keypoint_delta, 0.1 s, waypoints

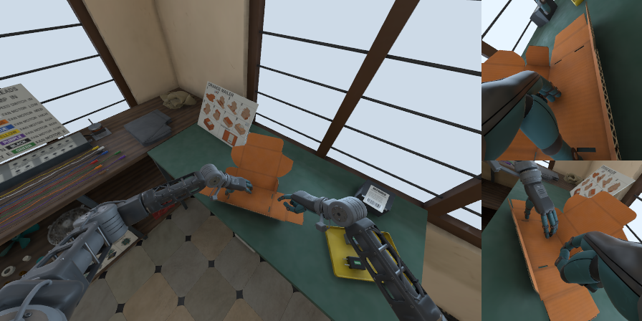R 203 624 261, -18 98 -5, -47 -5 88, 0, tips 33 78 95, 29 110 121, 6 40 64, -10 38 59. L -12 711 394, 0 98 18, -99 2 -11, 96, tips 15 11 123, 21 -106 124, 4 -106 126, -12 -107 121. Base. Camera 725, 0 76 65, 100 0 0

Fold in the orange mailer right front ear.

R498500466524505532517502527t500500501i499500500m500500500r500500500 L499508499506498499488502497t503497501i500501500m499502500r500500500 B501500500
